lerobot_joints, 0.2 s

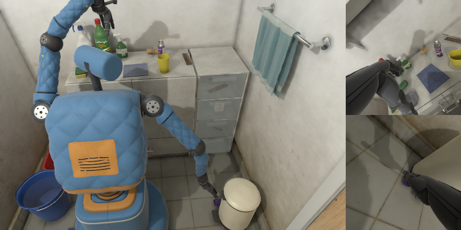R joints -1 44 -40 51 23 -18 129, 121 -533 111, -3 39 -92, -15 -91 -38, 27, tips 58 103 74, 33 143 97, 6 150 105, -22 144 97. L joints 170 -5 -70 53 -86 116 -118, 525 -48 1105, -5 0 -100, -100 0 5, 96, tips 17 13 122, 29 -106 123, 6 -107 125, -18 -107 121. Torso joints 17. Camera -639 -290 1501, 75 -5 -66, -8 -100 -2
{"right_j1.pos": -0.6, "right_j2.pos": 44.2, "right_j3.pos": -40.4, "right_j4.pos": 51.0, "right_j5.pos": 22.8, "right_j6.pos": -17.6, "right_j7.pos": 129.0, "right_grip.pos": 28, "right_thumb_x.pos": 58.2, "right_thumb_y.pos": 102.8, "right_thumb_z.pos": 74.3, "right_index_x.pos": 33.3, "right_index_y.pos": 142.8, "right_index_z.pos": 96.8, "right_middle_x.pos": 5.6, "right_middle_y.pos": 150.5, "right_middle_z.pos": 104.8, "right_ring_x.pos": -21.9, "right_ring_y.pos": 144.4, "right_ring_z.pos": 97.0, "left_j1.pos": 169.9, "left_j2.pos": -5.3, "left_j3.pos": -69.6, "left_j4.pos": 52.7, "left_j5.pos": -85.8, "left_j6.pos": 115.5, "left_j7.pos": -117.8, "left_grip.pos": 100, "left_thumb_x.pos": 16.9, "left_thumb_y.pos": 12.6, "left_thumb_z.pos": 122.0, "left_index_x.pos": 29.1, "left_index_y.pos": -106.0, "left_index_z.pos": 123.5, "left_middle_x.pos": 5.6, "left_middle_y.pos": -106.9, "left_middle_z.pos": 124.6, "left_ring_x.pos": -18.0, "left_ring_y.pos": -107.0, "left_ring_z.pos": 121.0, "t1.pos": 17.3}

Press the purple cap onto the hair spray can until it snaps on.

{"right_j1.pos": -0.4, "right_j2.pos": 44.1, "right_j3.pos": -40.5, "right_j4.pos": 50.8, "right_j5.pos": 22.8, "right_j6.pos": -17.5, "right_j7.pos": 128.9, "right_grip.pos": 28, "right_thumb_x.pos": 58.5, "right_thumb_y.pos": 102.9, "right_thumb_z.pos": 73.8, "right_index_x.pos": 33.3, "right_index_y.pos": 142.2, "right_index_z.pos": 97.4, "right_middle_x.pos": 5.6, "right_middle_y.pos": 153.2, "right_middle_z.pos": 101.1, "right_ring_x.pos": -21.9, "right_ring_y.pos": 144.1, "right_ring_z.pos": 97.3, "left_j1.pos": 169.9, "left_j2.pos": -5.3, "left_j3.pos": -69.6, "left_j4.pos": 52.7, "left_j5.pos": -85.8, "left_j6.pos": 115.5, "left_j7.pos": -117.8, "left_grip.pos": 100, "left_thumb_x.pos": 16.9, "left_thumb_y.pos": 12.6, "left_thumb_z.pos": 122.0, "left_index_x.pos": 29.1, "left_index_y.pos": -106.0, "left_index_z.pos": 123.5, "left_middle_x.pos": 5.6, "left_middle_y.pos": -106.9, "left_middle_z.pos": 124.6, "left_ring_x.pos": -18.0, "left_ring_y.pos": -107.0, "left_ring_z.pos": 121.0, "t1.pos": 17.2}
